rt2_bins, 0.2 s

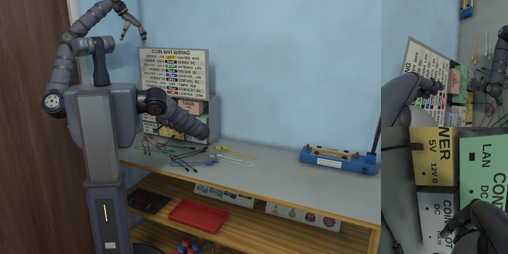R 518 -363 857, -9 -71 -70, 98 -17 5, 13, tips 15 27 124, 15 67 126, 7 43 74, -10 40 66, -21 39 60. L 423 -93 1450, 15 16 -97, -13 98 15, 96, tips 15 12 123, 21 -106 124, 4 -106 125, -13 -107 122, -28 -104 102. Base. Camera -1350 -373 1599, 94 -1 -35, -2 -100 -3

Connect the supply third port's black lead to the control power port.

0 123 119 119 130 134 101 220 128 128 128 128 128 128 128 128 128 128 128 128 128 128 128 128 128 128 128 128 128 0 128 128 128 128 128 128 128 128 128 128 128 128 128 128 128 128 128 128
